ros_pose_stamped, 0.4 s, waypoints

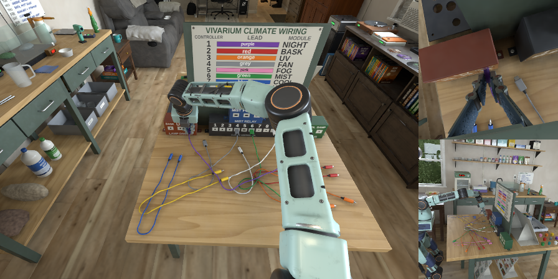R 684 258 62, 40 1 -92, 0 -100 -1, 12. Base. Camera 2 139 669, 71 3 -70, 4 -100 0
pose: {position: {x: 0.6845, y: 0.2582, z: 0.0615}, orientation: {x: -0.979, y: -0.002, z: -0.203, w: 0.003}}
gripper: {position: 0.0117}
base: {forward: 0.0000, left: 0.0000, turn_left: 0.000}

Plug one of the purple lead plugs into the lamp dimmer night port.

pose: {position: {x: 0.6834, y: 0.2581, z: 0.0625}, orientation: {x: -0.979, y: -0.002, z: -0.203, w: 0.004}}
gripper: {position: 0.0269}
base: {forward: 0.0001, left: 0.0000, turn_left: 0.000}
